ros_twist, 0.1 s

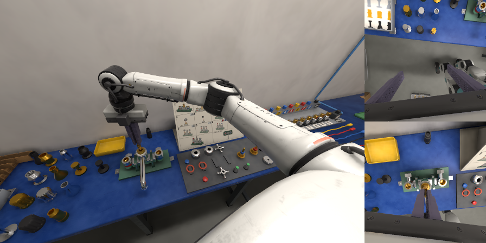R 528 -47 190, 0 0 -100, -49 -87 0, 7. L 320 360 311, 0 0 -100, 0 -100 0, 128. Base. Head -30 40. Camera 144 -42 576, 66 -38 -64, -50 -87 0

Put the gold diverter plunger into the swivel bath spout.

right_twist: {linear: {x: 0.000, y: 0.000, z: 0.000}, angular: {x: 0.00, y: 0.00, z: 0.00}}
right_gripper: {position: 0.000}
left_twist: {linear: {x: 0.000, y: 0.000, z: 0.000}, angular: {x: 0.00, y: 0.00, z: 0.00}}
left_gripper: {position: 0.128}
cmd_vel: {linear: {x: 0.000, y: 0.000}, angular: {z: 0.00}}
head: {pan: 0.00, tilt: 0.00}
